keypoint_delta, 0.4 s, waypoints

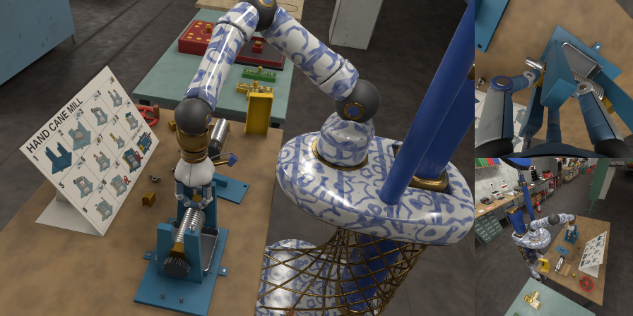R -46 675 616, 4 100 -2, -18 -1 -98, 14, tips 0 -32 147, 6 3 146, -6 3 146. Base. Camera 807, 5 65 76, 100 -8 0

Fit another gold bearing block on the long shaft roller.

R499489500502501505500500494t500498500i502500500m497501500 B500500500
